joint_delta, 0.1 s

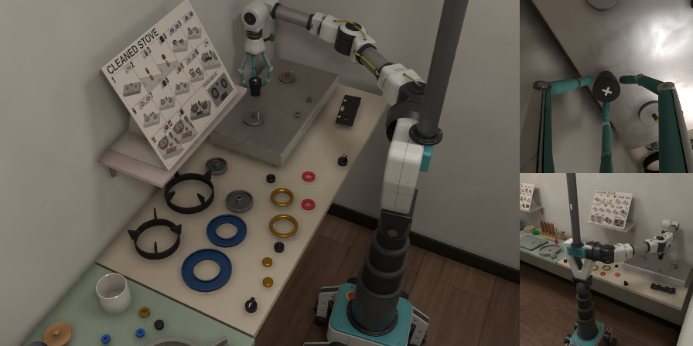R joints 92 52 -84 46 -94 96 59, 648 -490 128, -1 2 -100, -42 91 2, 55, tips 0 -34 200, 29 17 200, -29 17 199. Torso joints 374. Base. Camera 27 1229 1434, 23 -67 -70, -94 -33 0

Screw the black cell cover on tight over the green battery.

R500501500502500500148501t500500500i500500500m500500500
